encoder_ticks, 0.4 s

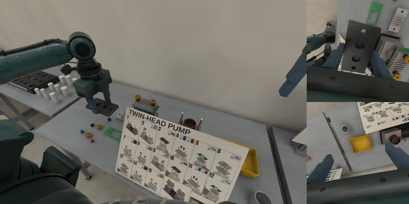R joints 135 35 -104 99 -52 97 -118, 394 -136 477, 0 0 -100, 0 100 0, 110. L joints 98 88 -89 123 96 -98 -51, 334 381 292, 0 -1 -100, 100 6 0, 56. Torso joints 456. Base. Head 29 40. Camera 104 41 613, 67 37 -64, 48 -88 0
3584,2445,865,3176,1454,3156,706,110,3167,3048,1041,3447,3140,933,1464,56,456,0,0,2048,2373,2504

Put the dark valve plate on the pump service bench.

3584,2445,865,3176,1453,3156,706,110,3046,3148,953,3458,3023,1103,1373,46,456,0,0,2048,2373,2504
